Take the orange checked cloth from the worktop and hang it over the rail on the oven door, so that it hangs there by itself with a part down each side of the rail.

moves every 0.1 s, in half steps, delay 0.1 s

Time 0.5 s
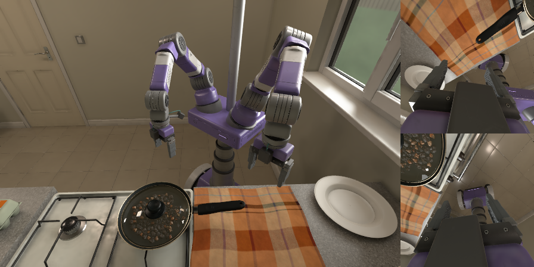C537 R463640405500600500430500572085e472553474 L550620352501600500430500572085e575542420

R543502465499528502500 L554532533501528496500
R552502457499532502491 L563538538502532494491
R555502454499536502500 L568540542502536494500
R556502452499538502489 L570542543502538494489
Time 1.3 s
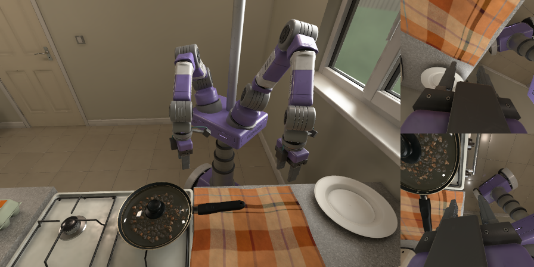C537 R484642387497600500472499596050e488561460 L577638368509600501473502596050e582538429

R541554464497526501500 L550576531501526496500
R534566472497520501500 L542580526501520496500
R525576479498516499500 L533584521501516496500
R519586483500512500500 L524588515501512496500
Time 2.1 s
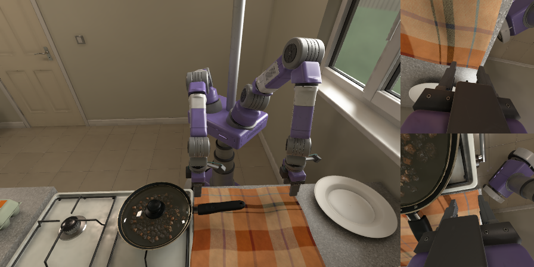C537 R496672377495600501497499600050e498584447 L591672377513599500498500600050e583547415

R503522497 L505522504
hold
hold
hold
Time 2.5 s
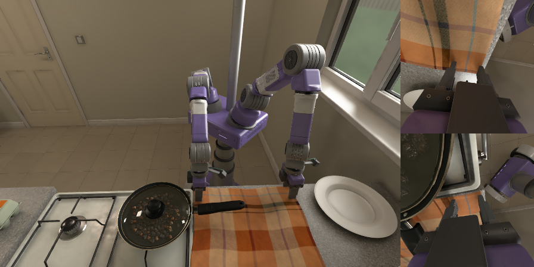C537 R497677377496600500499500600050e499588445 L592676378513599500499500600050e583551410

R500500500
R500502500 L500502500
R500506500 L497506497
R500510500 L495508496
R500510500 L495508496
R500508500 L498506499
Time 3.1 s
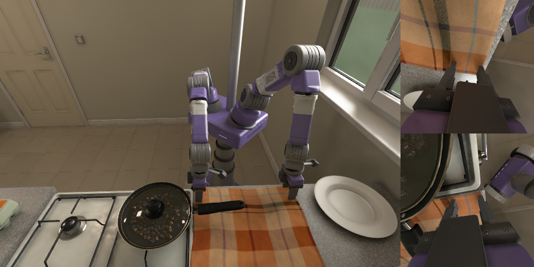C537 R497678377496600500499500600050e499588445 L591677377513599500499500600050e583551409

hold
R500508500500500500490 L500506500500500500490
hold
hold
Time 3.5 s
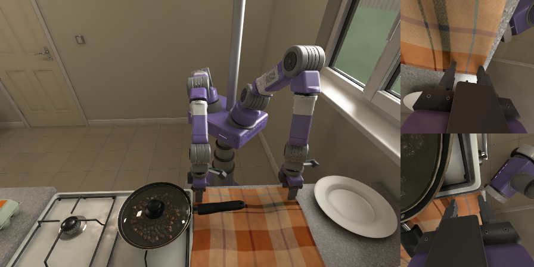C537 R497678377496600500499500600050e499589445 L591678377513599500499500600050e582552409

hold
R501508498499500502497 L501506498500500500497
hold
R501508498500500500490 L501506496500500500490
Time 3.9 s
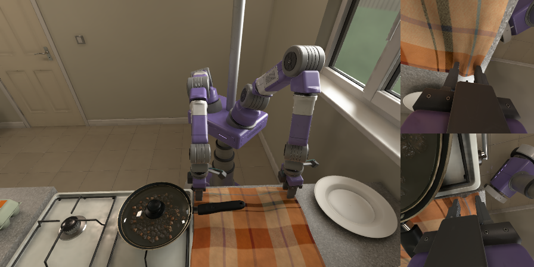C537 R497678377496600500499500600037e499589445 L591678378513599500499500600038e583552409

hold
R498508499500500500497 L501506498500500500497
hold
R498508499499500502490 L501506498498500499490
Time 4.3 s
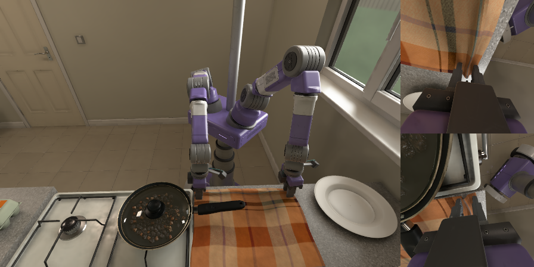C537 R497678377496600500499500600025e499589445 L591678378513599501499500600025e583552409

hold
hold
hold
R501508498500500500492 L501506498501500498492
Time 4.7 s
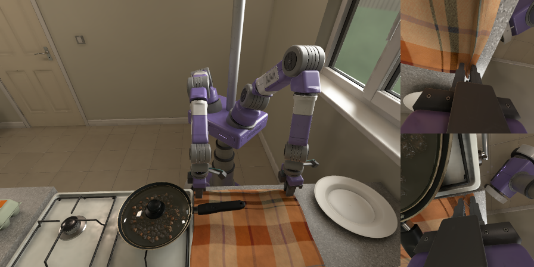C537 R497678377496600500498500600015e499589445 L591678378513599500499500600016e583552409

R501508498500500500492 L501506498501500498492
R500508500502500501495
hold
hold
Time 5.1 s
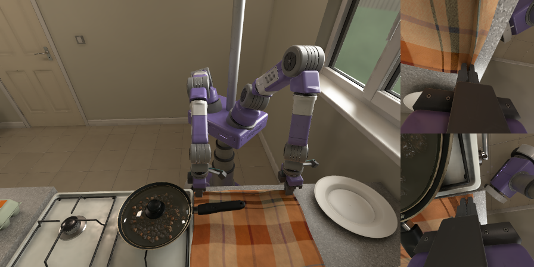C537 R497678377496600500498500600005e499589445 L591678378514599500499500600006e582552409

hold
hold
R500508500500500500500
hold
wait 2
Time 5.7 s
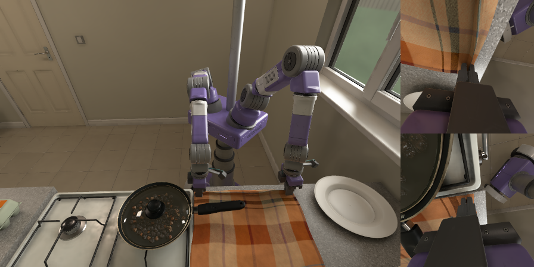C537 R497678377496600500498500600003e499589445 L591678378514599500499500600006e582552409

hold
hold
hold
hold
R500510500
hold
R500508500
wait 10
R500510500
hold
R500508500
hold
hold
hold
hold
hold
hold
hold
hold
hold
R500510500
hold
R500508500
hold
hold
hold
hold
hold
hold
hold
hold
hold
R500510500
hold
hold
R499500502 L500496500
R499490504497500501500 L499486502498500499500
R499468508494500500500 L500466506496498499495
R500446513492498497500 L500446513496498501500
R500422517491498497500 L499424519494500500500
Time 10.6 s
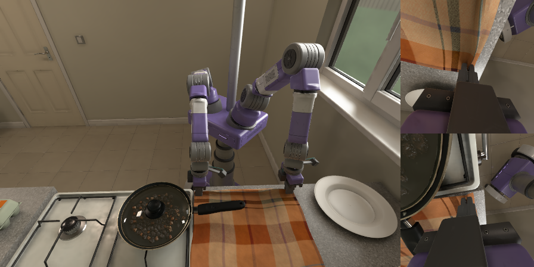C537 R497675377496600498498502600003e499584446 L591674378514599499498501600005e582549412

R501408520488498498500 L501410522492500497500
R501396522486496497500 L500398523492500497500
R499394525486496497500 L499394525492500499500
R499392525486496497500 L499392525492498499500
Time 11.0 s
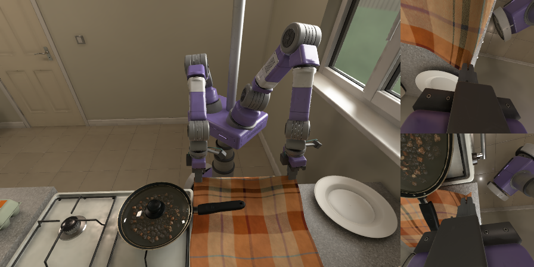C537 R497657381498599489496511599003e497566455 L591656382515599494498507600003e585538431

R500390523486496497500 L500392523492498497500
R500390523487496495500 L498392523492500497500
R498392523487498495500 L498392523492500497500
R499392521486498497500 L498392523492498499500
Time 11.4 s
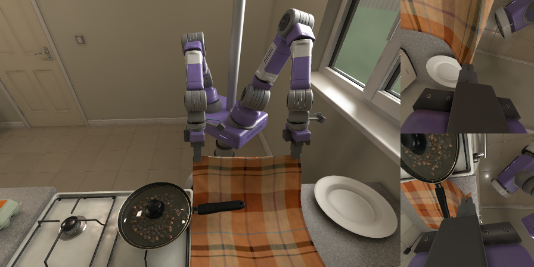C537 R497633386501598479494521598003e494550469 L591632387516598487498513599003e589533456

R499392521486496497500 L499392521490498498500
R499392521486496497500 L497392520490500498500
R497392520486496497500 L497390520492500497500
R497394520485498499500 L495390519492500497500e498510551
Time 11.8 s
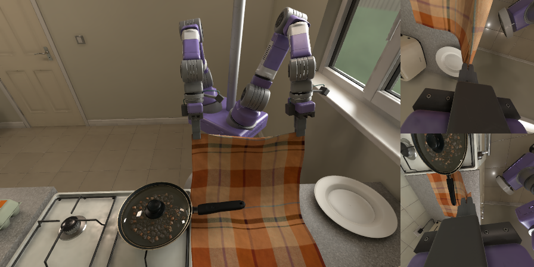C537 R497610391504595469492532595003e492540483 L590609392518596480497520598003e592534475

R498394518484498498500 L496392518492498499500
R496392518484496496500 L498392518490498498500
R496392518486496497500 L495390519491500497500
R493394519486498497500 L493390519491500497500
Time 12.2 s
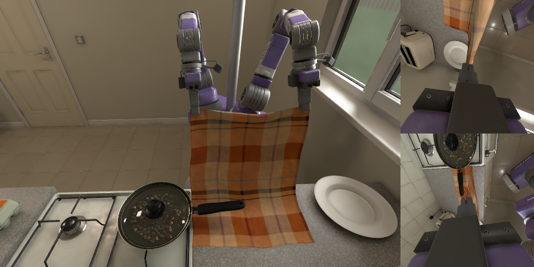C537 R496587395507591458491542590003e490535495 L589586397519595474497527596003e592537485

R491394518484498498500 L489392517492500499500
R480396518483498500500 L479394518493500502500
R467400520484500503500 L465398519495502502500e483490487
R444412520484502503500 L446410521496504505500
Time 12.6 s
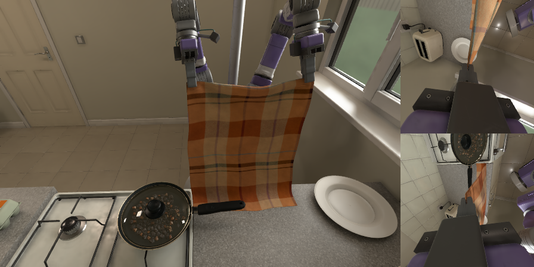C537 R494564399508585448490552585003e489533502 L587562401520593469497533595003e591537486

R423428519485504505500 L425426517500508506500
R405454516488508510500 L405454514505510510500
R391480511491512514500 L391480511508510514500
R387498507493512514500 L387500507509512516500
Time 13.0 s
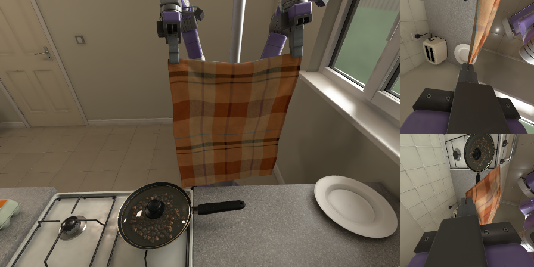C537 R478549404503580439490560579003e485532507 L572546405514594467501533594003e587534481

R385508507493512514500 L383510506511514517500
R385516505493512514500 L382518503511514517500
R384520502491514512500 L384522502509512516500e481490459
R385524500491514512500 L385524500509512516500e482492457
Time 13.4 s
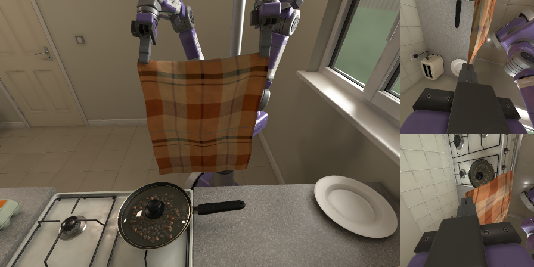C537 R454550405490576436490564576003e481533509 L547547407501596474506526596003e585532472

R387526501491512514500 L386526498508512518500
R387528499491512514500 L386530497508512518500
R390528498491512514500 L386534497508514518500
R389530495491512514500 L384534496508514518500
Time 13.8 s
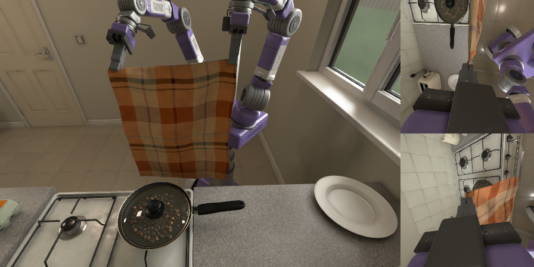C537 R430555405477570432491568573003e476534509 L523552407488597480512521597003e581530462

R389532495491512512500 L385534494508512518500
R389534495491512512500 L388536493506512519500
R391534494491510514500 L388536493506512519500
R394532493491510514500 L390536492506512517500
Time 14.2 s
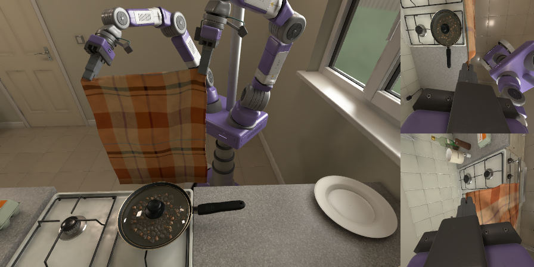C537 R406562404465563431491571570003e470538505 L500559406474596487518518597003e577532444

R397532490491512514500 L393536489506512517500
R409530488491510512500 L407532485505512515500
R424526487492508510500 L423528484503510514500
R439522486493508508500 L436526483504508512500
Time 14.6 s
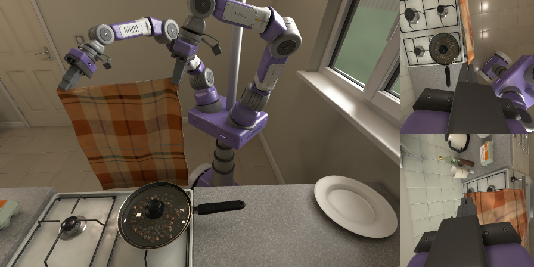C537 R385569402455555430489574566003e461544498 L478566404463593495525515596003e568538425

R448520479493508508500 L446524478504506512500
R459520468493506508500 L457524465502506511500e476526461
R469522457495506507500 L468524454501506509500
R479520452495506507500 L479524447502506507500
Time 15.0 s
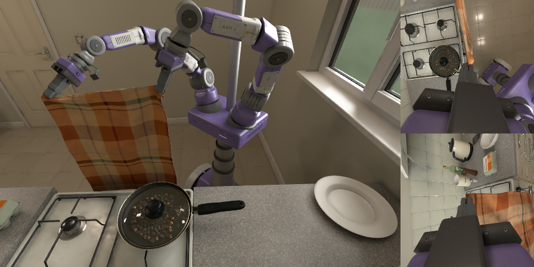C537 R373574397448549430488577563003e456551492 L466571399455589500529515595003e562543416

R488518451495504507500 L486520450502504507500
R492512463496502505500 L493516461500502506500
R496508477 L496510475499502504500
R497502490497502501500 L498506487
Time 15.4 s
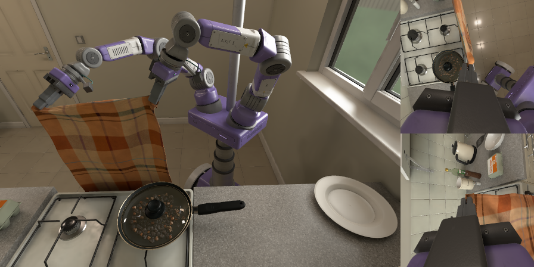C537 R370578388444545430487578561003e454559483 L463575390450587502531515594003e560548411

L499502496
hold
hold
hold
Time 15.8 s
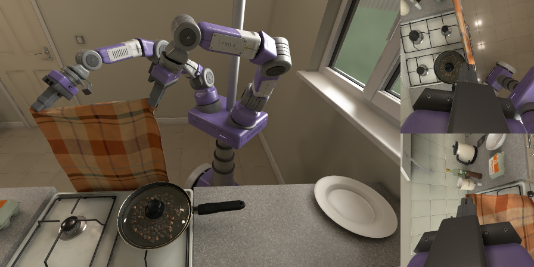C537 R370578386444544430487579560003e454560481 L463576388450587502531516594003e559549410

hold
hold
hold
hold
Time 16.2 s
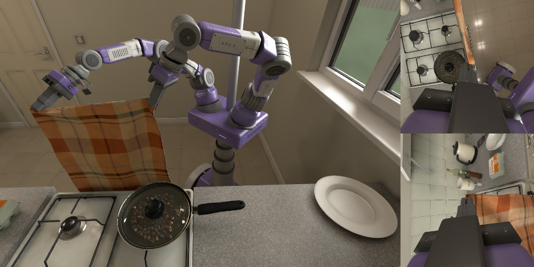C537 R370578386444544430487579560003e454560481 L463576388450587502531516594003e559549410

hold
hold
hold
hold
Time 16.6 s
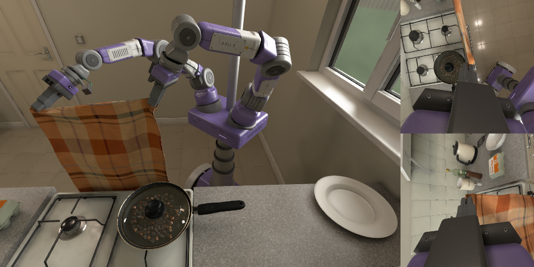C537 R370578386444544430487579560003e454560481 L463576388450587502531516594003e559549410

hold
hold
hold
hold
hold
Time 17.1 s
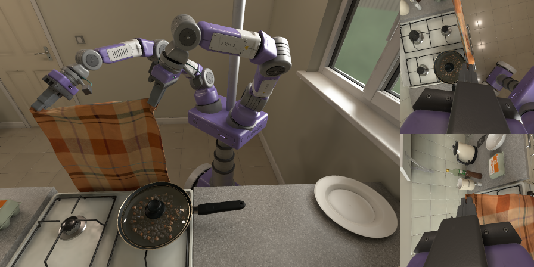C537 R370578386444544430487579560003e454560481 L463576388450587502531516594003e559549410

hold
hold
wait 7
R500508500 L500508500501500498500
R500518500503500499500 L502518501501500496500
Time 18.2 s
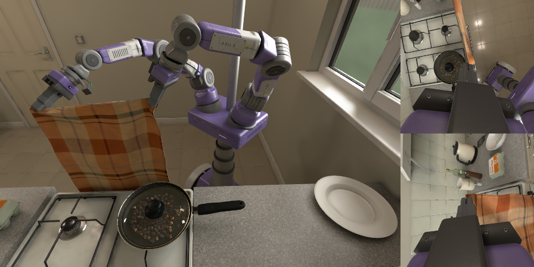C537 R370578386444544430487579560003e454560481 L463576388450587502531516594003e559549410

R497534501 L501534503502500494500
R497550503503500497500 L501548503503500492500
R499560504505498498500 L501560503502500490500
R499562502505498498500 L499562502502500488500
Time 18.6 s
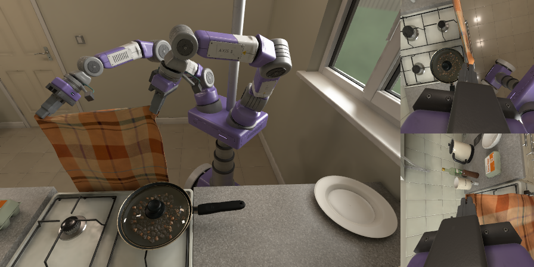C537 R370586387445547431488578562003e454560482 L463584388454589503532513594003e559549409

R499562502505500498500 L501562504502500488500
R499564502505500498500 L501564504502498488500
R499564504505500498500 L501564504502498490500
R499564504505500498500 L501564504502500488500
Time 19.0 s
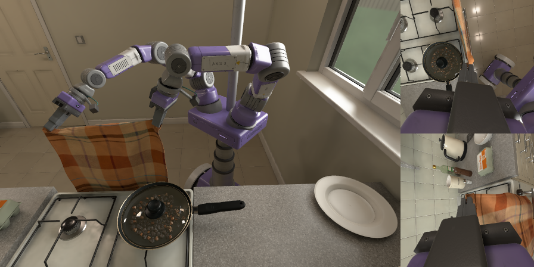C537 R370600387446550433489575565003e452562482 L463598389462592504532509594003e557552407

R500566506506498496500 L501566504503500486500e483522481
R500572506506498496500 L500572506503498486500e480526480
R499584508507498494500 L499582508504498484500
R499594508508498495500 L500592511502500482500
